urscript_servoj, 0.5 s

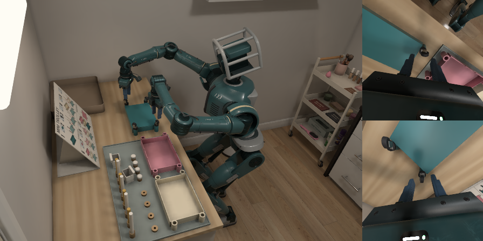R joints 114 30 -116 66 -66 87 -127, 575 -235 116, 0 0 -100, 39 92 0, 42. L joints 99 11 -82 90 -81 98 -72, 425 -24 119, 1 -1 -100, -47 88 -2, 42. Torso joints 249. Base. Camera 589 1209 1049, -19 -77 -61, -98 19 7
servoj([1.9931, 0.5316, -2.0179, 1.1495, -1.1498, 1.5239, -2.2172]) # right
rq_move(158) # right
servoj([1.7312, 0.1866, -1.4396, 1.5675, -1.4218, 1.7176, -1.2548]) # left
rq_move(159) # left
set_torso([0.249])
set_base([0.000, 0.000, 0.0000])

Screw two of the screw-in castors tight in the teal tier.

servoj([1.9789, 0.5108, -2.0462, 1.1178, -1.1456, 1.4907, -2.2632]) # right
servoj([1.7686, 0.1881, -1.4814, 1.5637, -1.3849, 1.6867, -0.2750]) # left
set_torso([0.250])
set_base([0.000, 0.000, 0.0001])
